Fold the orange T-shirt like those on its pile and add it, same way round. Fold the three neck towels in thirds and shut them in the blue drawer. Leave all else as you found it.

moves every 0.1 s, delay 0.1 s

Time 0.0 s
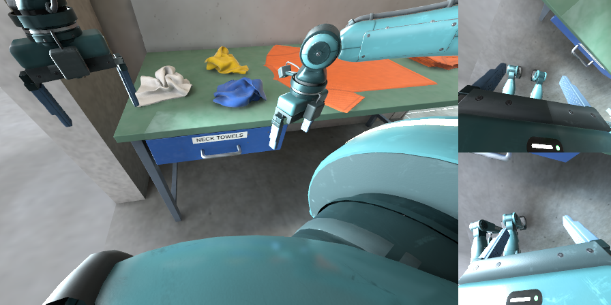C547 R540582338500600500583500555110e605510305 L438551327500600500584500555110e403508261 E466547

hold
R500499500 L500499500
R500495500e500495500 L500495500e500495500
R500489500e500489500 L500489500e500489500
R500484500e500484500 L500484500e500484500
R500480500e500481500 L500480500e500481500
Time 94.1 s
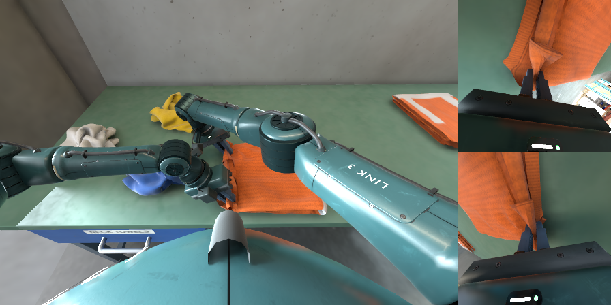C547 R499618356550587501413550500009e524553305 L501617312553585500585447499009e399562298 E500548

L500501501
hold
R501504500500500501507 L500501500500500500507
R501504500500500503500 L500504500500500502500
R500503500499500506510 L500506500500500506511
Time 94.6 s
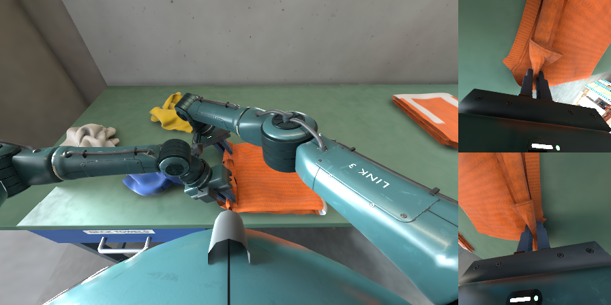C547 R499618356549587501413549501010e525553305 L501616312553585500585447499010e399562298 E500548

R498503500499500509500 L499505499500500509500
R497504500499500512511 L497505500499499512510
R496504500499500513500 L495504500499499513500
R494505500499500513513 L493505500499500514514
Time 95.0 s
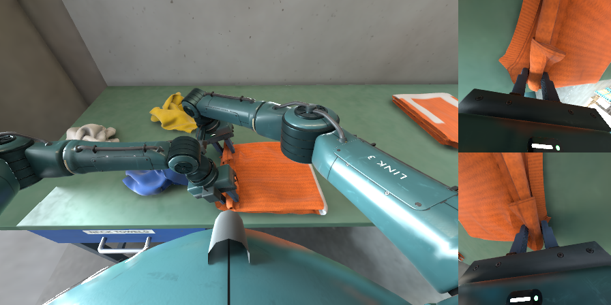C547 R499618357537593500407537500029e533552309 L501617312541591500591459500028e403561301 E500548

R493504500499500511500 L492505500500500513500
R492504500500500510511 L491505500500500512512
R492502500500500510500 L492503500499500511500
R495500500499500509500 L494501500499500511500
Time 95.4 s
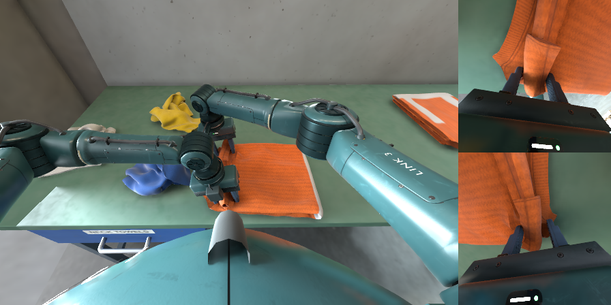C547 R496618357521598500402521500049e542552311 L498617312524597500597476499049e409557306 E500548

R498493501500500509500 L497493499500500510500
R501485502500500509495 L500485498500500510494
R503481503500500509500 L503482498500500510500
R504483503500500509489 L505484499500500509490e523485510
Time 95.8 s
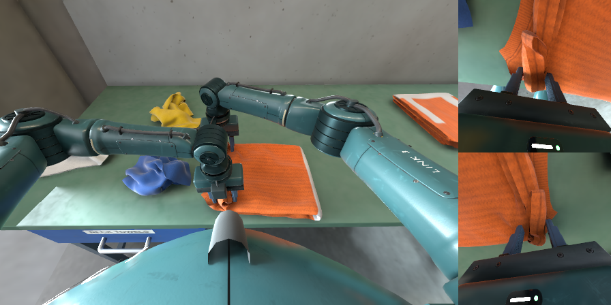C547 R495613357506600500400506500044e552551312 L497612311507600500600493500043e419552310 E500548

R509490502500500507500 L509490499500500507500e521489508
R513496501500500504490 L513496499500500504490e521495506
R516501500500500501493 L516500500500500502490e520498505
R518502500499500500494 L518501500500500500491
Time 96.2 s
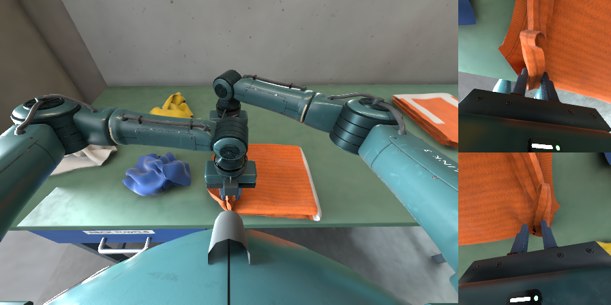C547 R500610358499600500400499500025e559551312 L502610310500600500600500500025e426549313 E500548

R520501500e517498499 L519501500
R519501500500500500490 L519501500500500500496
R514505500 L514506500
R508511499 L507510500
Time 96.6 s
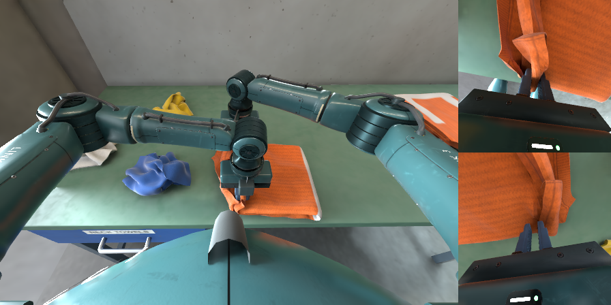C547 R508611358499600500400499500014e567551312 L510610310499600500600501500013e434549314 E500548

R503513500 L503513500
R501513501 L501513500
R500511500 L500511500
R499508500 L500508500
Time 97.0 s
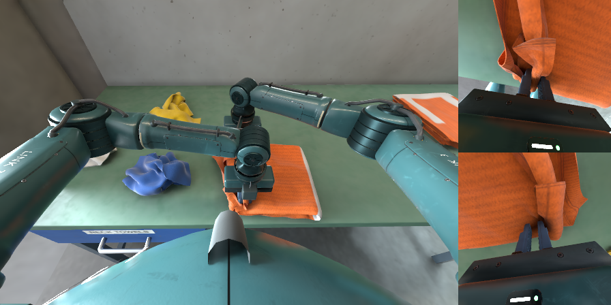C547 R509617357499600500400499500014e568554311 L511616310499600500600501500014e436553313 E500548

hold
R500502500 L499504500
hold
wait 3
R500502500500500503500 L500504500499500503500
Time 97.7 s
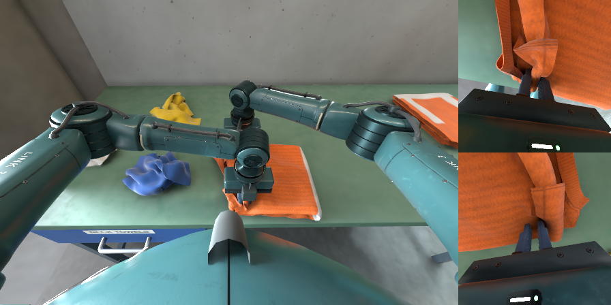C547 R509617357499600500400499500014e568554311 L511616310499600500600501500014e436553314 E500548

R501503500500500506500 L500503500499500509500
R501503500500500509500 L500503500500500512500
R501503501500500510500 L500504500500500512500
R501503500499500509500 L500503500499500512500
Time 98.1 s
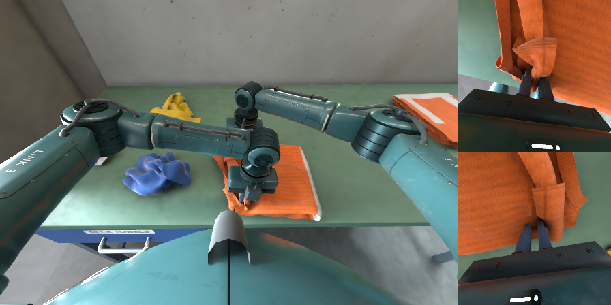C547 R509617357491600500400491500014e572556310 L511616310489599500599511500014e443552314 E500548

R501503500499500509500 L500503500499500513500
R501503501500500507500 L500503500500500509500
R501503500500500503507 L500502500500500504507
R499503500500500498500 L498502500500500498500
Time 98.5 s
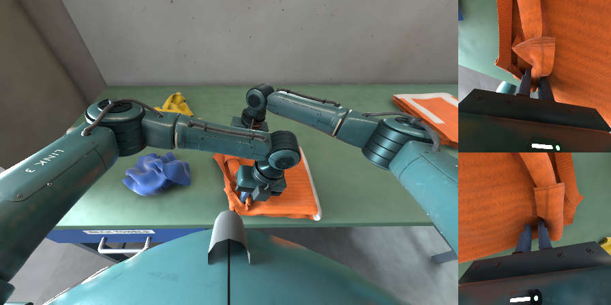C547 R509617358478598500402478500015e577558308 L511616311472596500596528500014e452551313 E500548

R498504500500500494509 L497503500500500493511
R497503501500500493500 L496502500500500491500
R497503500499500494509 L496502500499500492508
R497503500499500495500 L495502500499500493500
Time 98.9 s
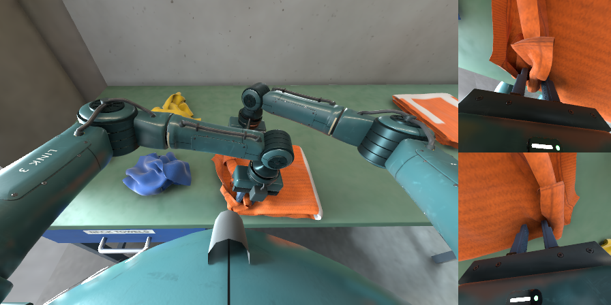C547 R508617358484599500401484500028e574557309 L510616310480598500598520500028e447551314 E500548

R497503500500500496508 L495502500500500494509
R496502500500500497500 L495502500500500496500
R496502500500501497510 L496502500500500496509
R496503500500500497500 L495502500500500497500
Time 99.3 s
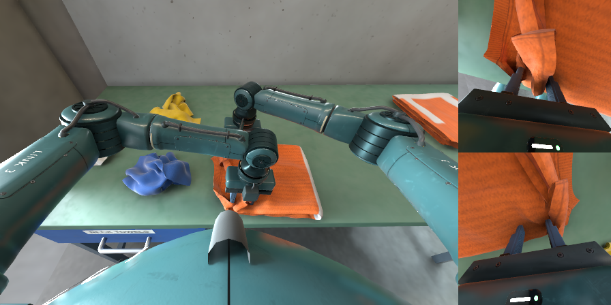C547 R506617358490600500400490500043e570556310 L508617310488599500599512500044e440552314 E500548

R496503500500500497510 L494501500500500497509
R495502500500500498500 L494502500
R495503500500500498510 L495502500499500498510
R495503500 L494502500499500498500
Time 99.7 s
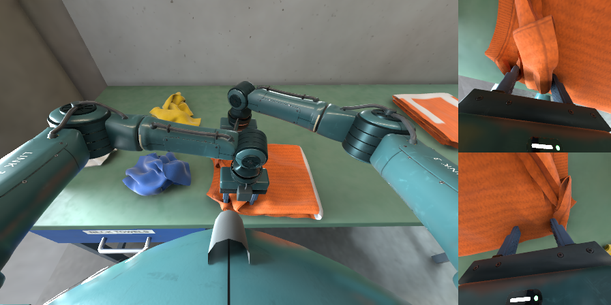C547 R504617358494600500400494500066e565556311 L506617310493600500600507500066e434553313 E500548

R495503500499500498510 L494502500500500498510
R495502500 L494502500
R495502500500500499509 L494502500500500499509
R495503500500500499500 L494502500
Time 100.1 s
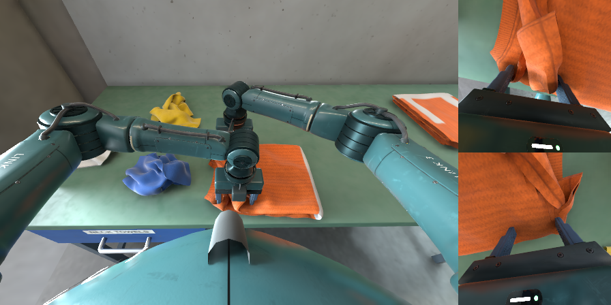C547 R502618358496600500400496500084e562555311 L504617310496600500600504500084e431553313 E500548

R495503500500500499510 L494502500500500500510
R495502500500500499500 L494502500500500500500
R496502500500500499511 L494502500500500500511
R495502500 L493502500499500500500
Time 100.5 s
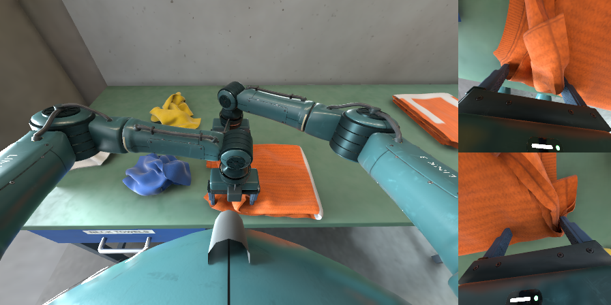C547 R499618358498600500400498500103e559555312 L501617310498600500600502500103e428553312 E500548

R495502500 L494502500
R495503500 L495503500500500500497
hold
hold
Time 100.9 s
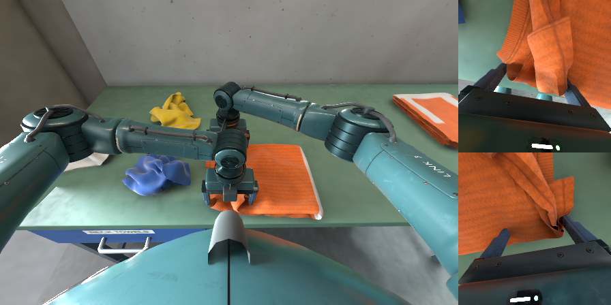C547 R498618358498600500400498500108e558555312 L500618310499600500600501500106e425554312 E500548

hold
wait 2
R498498500 L498498500
R497494500500500500500 L497494500
R497489500 L498488500
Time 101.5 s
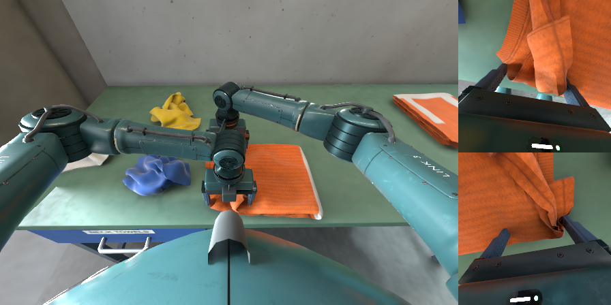C547 R497617358499600500400499500108e557555312 L499617310499600500600501500105e425553312 E500548

R498483500500500500493 L499483500500500500497
R499477500500500500494 L500478500
R500475500500500500487 L501476500500500500485
R504474500 L504474501
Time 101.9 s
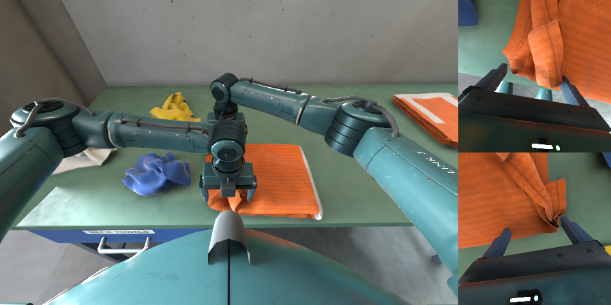C547 R497611357499600500400499500102e557552312 L499610310499600500600501500105e424550312 E500548

R507475501499501500481 L507475500500500500474
R510475502 L509477500
R512477502 L511478501
R512481502 L512481501
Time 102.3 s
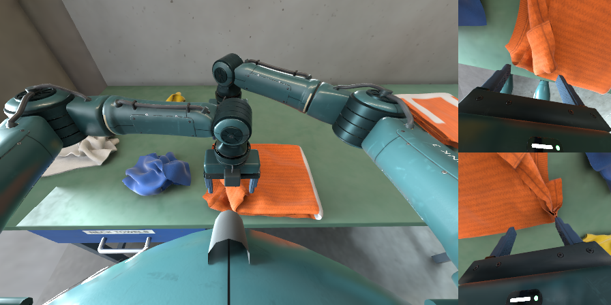C547 R500598358499600500400499501080e561546313 L502598310499600500600501500083e428544314 E500548

R511486502500499500490 L511486500500500500490
R509489502 L508490500
R507492501 L506493500
hold
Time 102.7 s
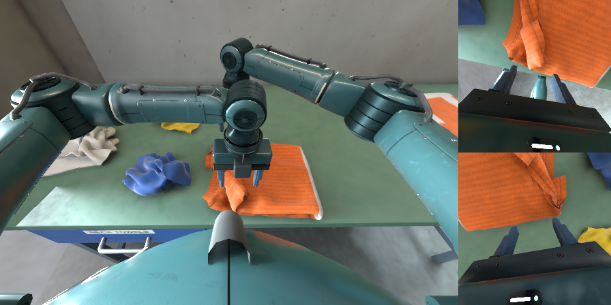C547 R505592359499600500400499500070e564544313 L506592310499600500600501500069e432541314 E500548

hold
L500500500
hold
hold
R504501499 L502501501
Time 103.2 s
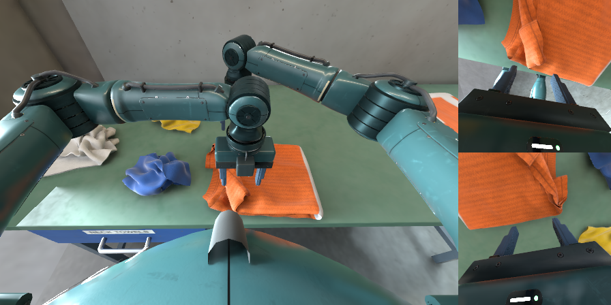C547 R505592359499600500400499500070e565543313 L507592310499600500600501500069e432541314 E500548

R508502498 L504503502500499500492
R512504497e514499498 L507504502500498500500
R515505495 L509504503500497500485
R520506494 L511505504500497500500e510500501
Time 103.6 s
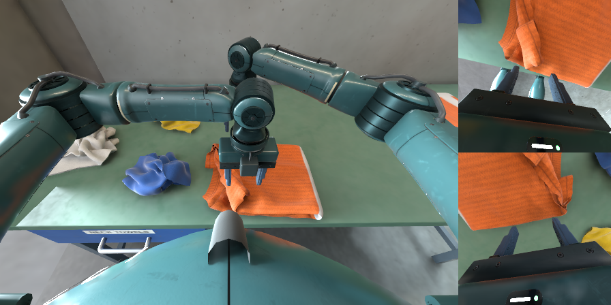C547 R510593357499600500400499500070e570544312 L510593311499600500600501503053e435542315 E500548

R523508493 L512507505500496500490e512499501
R524509493 L513507505500496500500
R524509493 L513508505500496499488
R523510492500501499500 L513509505500495499500
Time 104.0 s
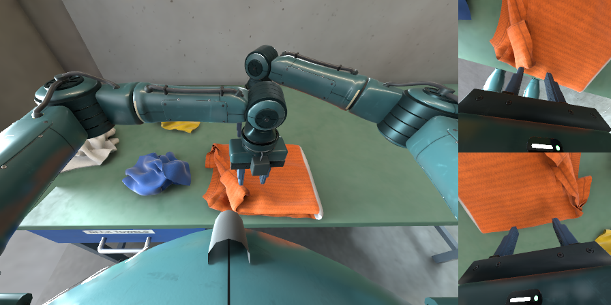C547 R520597354499600500400499500070e581546309 L515596313499600500600501509034e440542315 E500548

R523511492 L513509505500495500486
R521511494 L512510505500495500500
R518512494 L510511504500494500487
R514514494 L508513504500494499500
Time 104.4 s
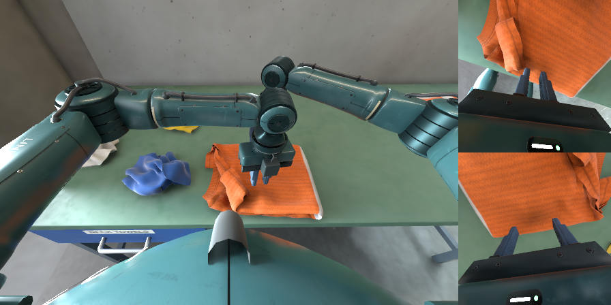C547 R528601351500600500400500501070e587548306 L520600315499600499599501516016e444544315 E500548

R511516495 L507516504500495499496
R508520496 L506520504500495500500
R506523496 L505523504500496500500
R504521497 L504522503501497500500
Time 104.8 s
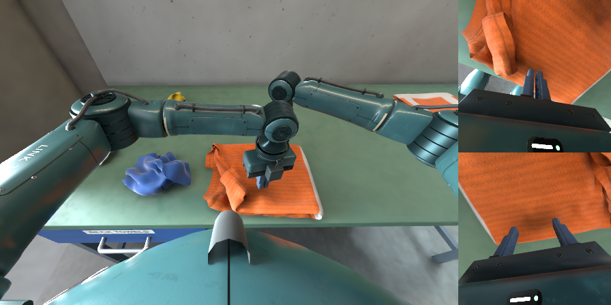C547 R533610349500600500400500501070e592553303 L523609317500600499597500524005e448550314 E500548

R503517498 L502518502501497500495
R502512500 L501513501
R501509500 L501510500500499500500
L500505500
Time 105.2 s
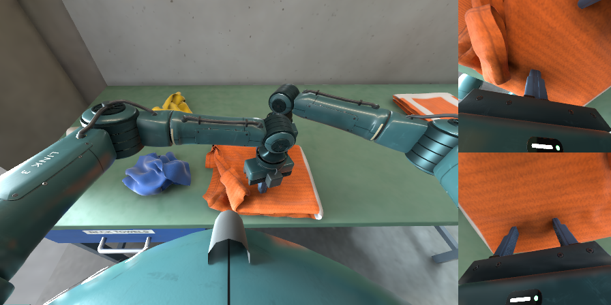C547 R534616348500600500400500501070e593555302 L524615318500600500596501527000e449553313 E500548

L500502500
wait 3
R500501500
R500502500
hold
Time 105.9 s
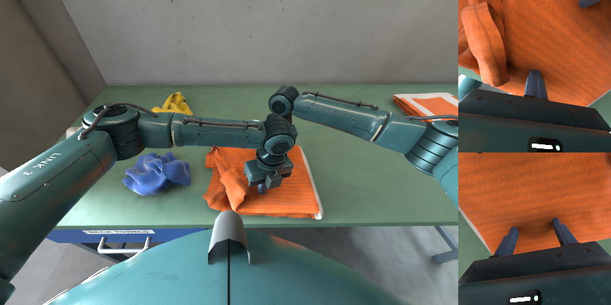C547 R534616348500600500400500501070e593556302 L524616318500600500596500527000e449553313 E500548

hold
R500502500
hold
hold
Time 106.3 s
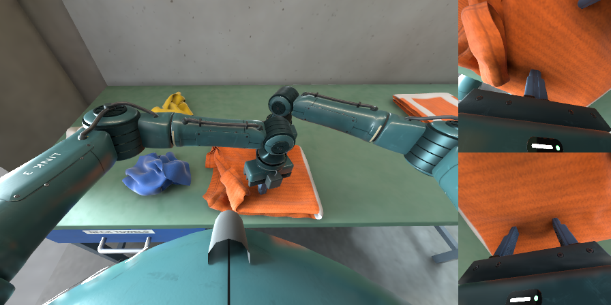C547 R534617348500600500400500501070e592556302 L524616318500600500596500527000e449553313 E500548

R500502500
hold
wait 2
L498500500
L495500499
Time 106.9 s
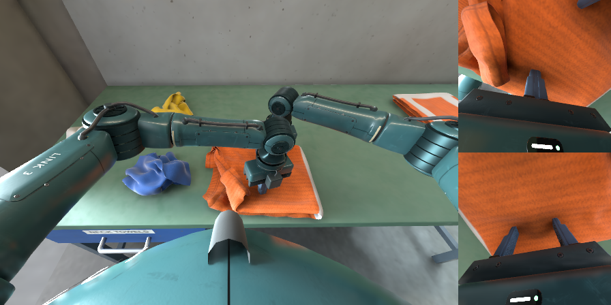C547 R533617348500600500400500501070e592556302 L524616318500600500596500527000e449553313 E500548

R500502500 L492500498
L490500497
L487501496e486497501
L485501495
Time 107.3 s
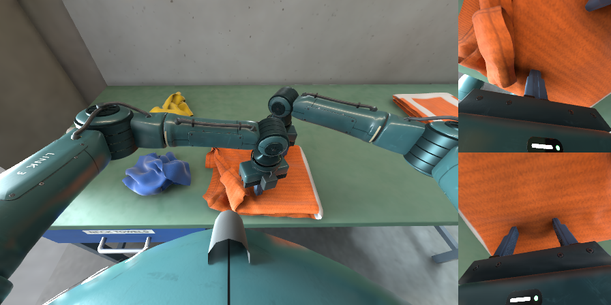C547 R533617348500600500400500501070e592556302 L519616316500600500596500527000e444553313 E500548

L484500495
L483500495500499500500
R500502500 L484501495
L484501495
